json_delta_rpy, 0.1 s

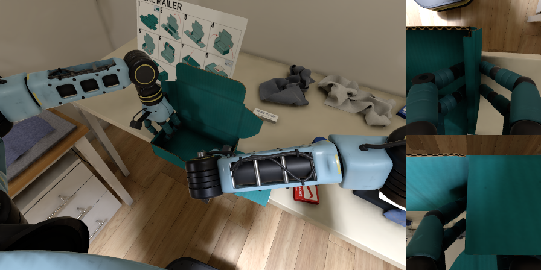R 421 60 809, 66 -9 -75, 14 99 1, 0, tips 19 -5 131, 19 8 130, -19 2 128, -19 -14 130. L 443 264 819, -3 -16 -99, 16 98 -16, 9, tips 18 14 128, 19 -11 127, -19 -10 127, -19 15 129. Base. Head 20 52. Camera 122 28 1303, 58 21 -79, 34 -94 0

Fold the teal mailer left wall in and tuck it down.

{"left": {"position": {"x": -0.9, "y": -0.2, "z": -3.6}, "rotation": {"roll": 2.4, "pitch": -0.5, "yaw": 0.0}, "grip": 0.06, "thumb": {"thumb_x": 0.0, "thumb_y": 1.0, "thumb_z": 0.1}, "index": {"index_x": 0.0, "index_y": -2.1, "index_z": 0.9}, "middle": {"middle_x": 0.0, "middle_y": -1.2, "middle_z": 1.7}, "ring": {"ring_x": 0.0, "ring_y": 1.2, "ring_z": 0.1}}}
